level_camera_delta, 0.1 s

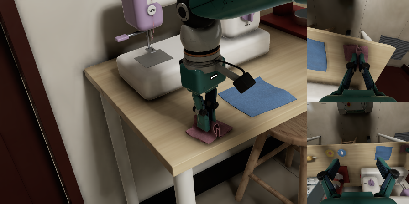R 388 225 682, 0 100 0, -88 0 -47, 96. L 48 434 580, 0 100 -1, -78 0 -62, 5. Camera 1214, -7 54 84, 99 13 0

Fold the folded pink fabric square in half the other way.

R500500500 L500504500500500500521
